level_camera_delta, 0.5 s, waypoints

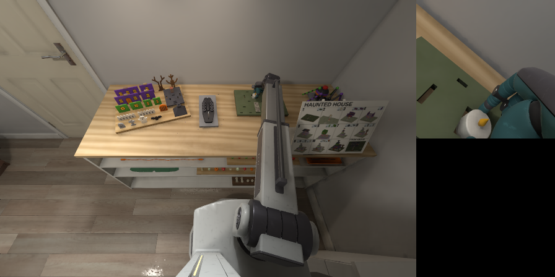R 335 758 852, 0 100 0, -1 0 100, 10, tips 19 25 123, 21 72 123, 6 29 74, -8 26 70, -17 29 63. Base. Head 0 57. Camera 800, 0 84 54, 100 0 0

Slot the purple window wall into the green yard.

R500500500500500500520t502488499i500513499m500500500r500499498l501501501 B500500500
